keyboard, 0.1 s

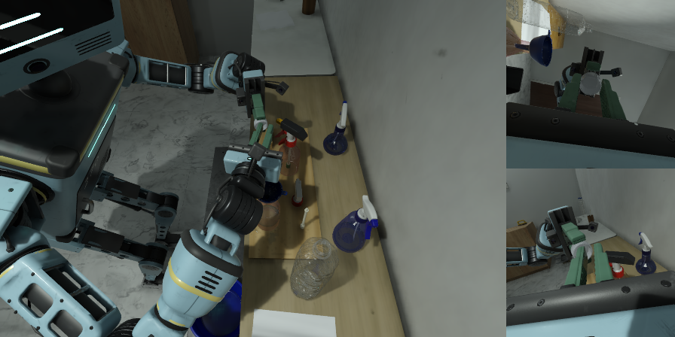R 6 430 416, 26 2 96, 96 0 -26, 12. L -3 430 445, 14 1 -99, 1 -100 -1, 30. Base. Camera 720, -4 81 58, 100 5 0

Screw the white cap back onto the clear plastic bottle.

R> a3 s16 e1 L> x30
